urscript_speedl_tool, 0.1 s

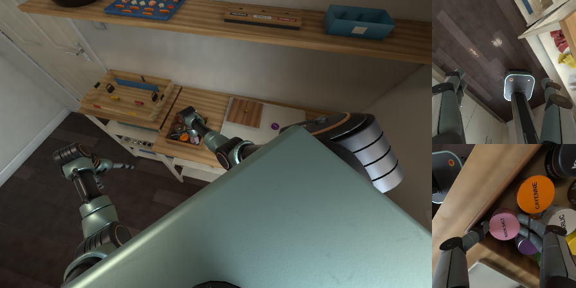R -135 776 456, -1 100 1, -51 -2 86, 44, tips 0 -31 145, 12 29 146, -12 31 146. L -478 678 198, 0 100 0, 82 0 58, 126, tips 0 75 145, 12 -74 147, -12 -74 147. Base. Camera 1684, 0 88 48, 100 0 0

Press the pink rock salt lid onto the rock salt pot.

speedl(in_tool([0.000, 0.000, 0.000, 0.00, 0.00, 0.00]), a=5) # right
rq_move(170) # right
set_thumb([0.000, -0.080, 0.010]) # right
set_index([0.000, 0.043, 0.009]) # right
set_middle([0.000, 0.067, 0.009]) # right
speedl(in_tool([0.000, 0.000, 0.000, 0.00, 0.00, 0.00]), a=5) # left
rq_move(0) # left
set_thumb([0.000, 0.000, 0.000]) # left
set_index([0.000, 0.000, 0.000]) # left
set_middle([0.000, 0.000, 0.000]) # left
set_base([0.000, 0.000, 0.00])
